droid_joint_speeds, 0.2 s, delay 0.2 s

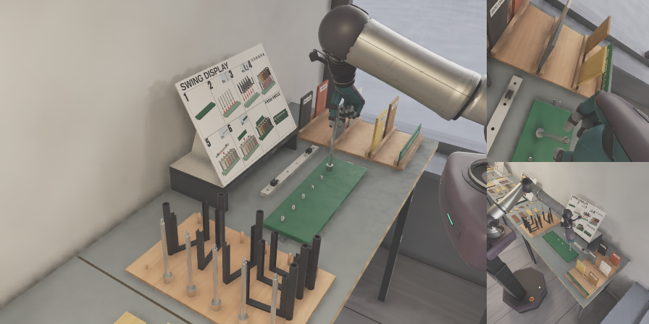R joints 15 70 -64 85 52 53 43, 365 -451 172, 19 26 -95, -57 -76 -32, 14, tips 15 26 124, 15 67 125, 7 44 74, -10 40 66, -21 39 60. Torso joints 831. Base. Camera 393 773 773, 17 -83 -53, -98 -21 1

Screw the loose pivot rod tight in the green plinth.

[0.71, -0.49, 0.96, 0.01, -0.01, -0.38, -2.39, 0.85, 0.000, 0.000, 0.000, 0.000, 0.000, 0.000, 0.000, 0.000, 0.000, 0.000, 0.000, 0.000, 0.000, 0.000, 0.000, -0.001, 0.000, 0.000, 0.00]
